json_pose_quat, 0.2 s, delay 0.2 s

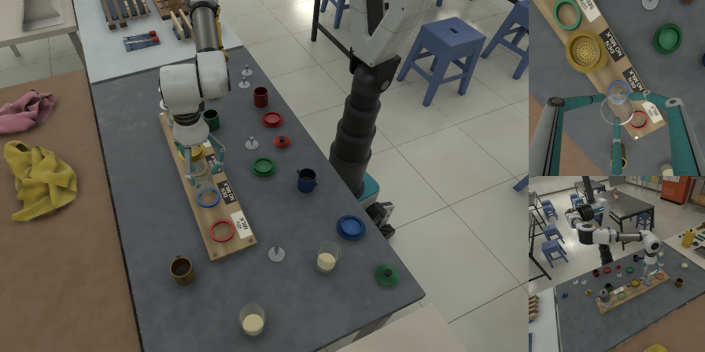R 632 55 125, 0 0 -100, -33 94 0, 51, tips 0 -31 198, 28 16 199, -28 16 199. Base. Camera 781 655 860, -31 -54 -78, -86 51 -2
{"arm": {"position": [0.632, 0.055, 0.125], "rotation": [0.002, -0.170, 0.985, -0.002], "gripper": 0.051, "thumb": [0.000, -0.031, 0.198], "index": [0.028, 0.016, 0.199], "middle": [-0.028, 0.016, 0.199]}, "base": [0.000, 0.000, 0.000]}

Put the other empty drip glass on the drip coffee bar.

{"arm": {"position": [0.628, 0.060, 0.098], "rotation": [0.001, -0.174, 0.985, -0.001], "gripper": 0.037, "thumb": [0.000, -0.024, 0.197], "index": [0.015, 0.011, 0.196], "middle": [-0.015, 0.011, 0.196]}}
